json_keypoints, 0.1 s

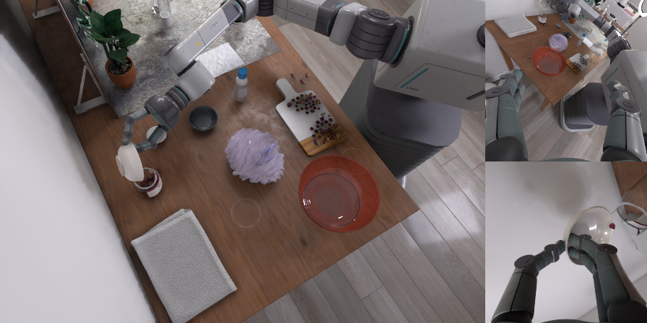R 575 -770 189, 89 -45 -12, 22 64 -74, 0, tips 0 -7 144, 12 8 146, -12 8 146. L 518 84 401, -21 -81 -55, -95 4 30, 126, tips 0 75 145, 12 -74 147, -12 -74 147. Camera 887 -451 950, -41 -5 -91, -26 96 6
{"right": {"points": [468.4, -716.1, 204.1, 572.6, -776.0, 196.6, 577.0, -763.2, 181.8], "thumb": [0.0, -7.3, 143.9], "index": [11.5, 8.4, 146.2], "middle": [-11.5, 8.0, 146.2]}, "left": {"points": [543.4, 181.7, 466.8, 448.6, 87.7, 422.9, 587.9, 81.2, 379.2], "thumb": [0.0, 75.2, 145.4], "index": [11.5, -74.1, 146.5], "middle": [-11.5, -74.1, 146.5]}}

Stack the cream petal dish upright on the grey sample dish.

{"right": {"points": [461.8, -718.2, 190.1, 566.7, -777.4, 190.8, 572.7, -763.5, 177.8], "thumb": [0.0, 20.4, 125.0], "index": [11.5, -16.4, 132.5], "middle": [-11.5, -16.3, 132.2]}, "left": {"points": [543.4, 181.8, 466.6, 448.7, 87.8, 422.8, 588.0, 81.3, 379.2]}}
